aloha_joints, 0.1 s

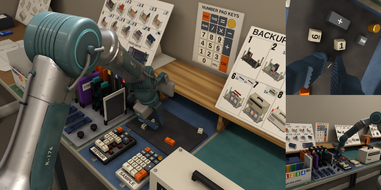R joints -25 30 103 -15 27 121, 610 233 35, 36 4 -93, 93 10 36, 12. Torso joints 41. Base. Camera 72 -344 699, 52 64 -57, 78 -63 0
[-0.429, 0.526, 1.805, -0.259, 0.471, 2.107, 0.14, 0.041, 0.000, 0.000, 0.000]

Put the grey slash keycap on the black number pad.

[-0.426, 0.468, 1.822, -0.182, 0.489, 1.940, 0.09, 0.041, 0.000, 0.000, 0.000]
